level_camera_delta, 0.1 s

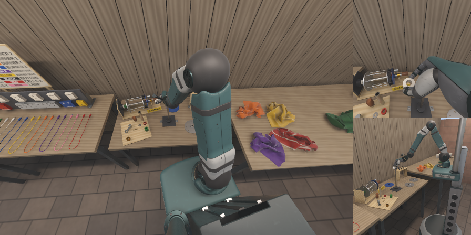R -129 599 569, -62 76 17, 27 0 96, 16, tips 16 26 124, 15 68 125, 6 45 65. Camera 926, 0 82 58, 100 0 0

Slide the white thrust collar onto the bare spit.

R545481518500510500485t500507499i501493499m500500500
